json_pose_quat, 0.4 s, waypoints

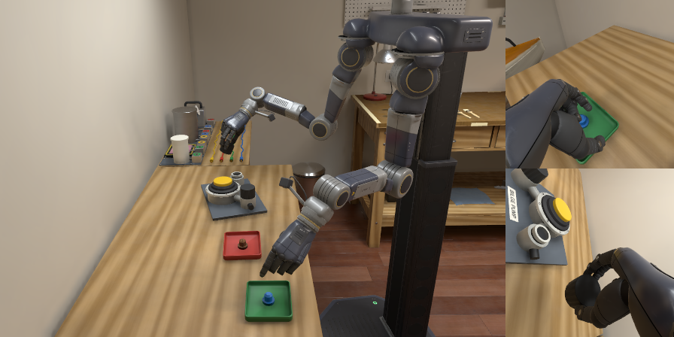R 540 -360 136, 45 -4 -89, 53 82 23, 43, tips 15 17 124, 24 75 125, 7 75 126, -10 43 56, -22 42 51. L 499 393 81, 42 -28 -86, -54 -84 0, 28, tips 15 -17 124, 15 -77 125, 6 -43 74, -10 -41 66, -22 -39 59. Base. Camera 629 1219 692, -11 -92 -39, -99 13 -3
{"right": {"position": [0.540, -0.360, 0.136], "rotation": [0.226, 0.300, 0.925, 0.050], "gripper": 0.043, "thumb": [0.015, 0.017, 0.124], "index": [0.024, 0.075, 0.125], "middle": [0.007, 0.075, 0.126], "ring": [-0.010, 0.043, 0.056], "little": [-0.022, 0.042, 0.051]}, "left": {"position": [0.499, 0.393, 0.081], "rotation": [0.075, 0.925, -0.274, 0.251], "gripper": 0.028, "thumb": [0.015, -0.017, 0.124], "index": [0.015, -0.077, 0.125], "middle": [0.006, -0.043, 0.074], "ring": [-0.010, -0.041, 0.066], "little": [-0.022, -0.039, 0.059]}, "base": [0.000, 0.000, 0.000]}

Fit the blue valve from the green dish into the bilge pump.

{"right": {"position": [0.541, -0.360, 0.136], "rotation": [0.225, 0.299, 0.926, 0.049], "gripper": 0.028, "thumb": [0.018, 0.040, 0.119], "index": [0.022, 0.063, 0.123], "middle": [0.007, 0.063, 0.123], "little": [-0.021, 0.042, 0.051]}, "left": {"position": [0.494, 0.426, 0.065], "rotation": [0.062, 0.936, -0.240, 0.252], "gripper": 0.029, "thumb": [0.016, -0.017, 0.124], "middle": [0.006, -0.044, 0.074], "ring": [-0.010, -0.041, 0.065], "little": [-0.022, -0.039, 0.060]}}
